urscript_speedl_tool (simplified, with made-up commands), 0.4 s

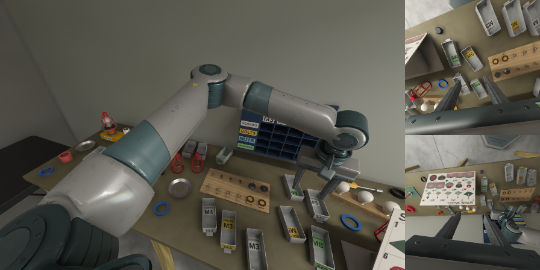R 401 147 95, 29 86 41, -81 -1 58, 68. L 348 447 338, 12 98 14, -86 3 52, 68. Base. Head 38 34. Camera 630, 0 56 83, 100 0 0

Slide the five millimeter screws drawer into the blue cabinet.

right: speedl(in_tool([0.001, 0.002, 0.002, 0.00, 0.00, 0.00]), a=5)
right: rq_move(120)
left: speedl(in_tool([-0.056, -0.140, 0.160, -0.14, 0.07, -0.41]), a=5)
left: rq_move(120)
set_base([0.000, 0.000, 0.000])
set_head([0.00, 0.00])
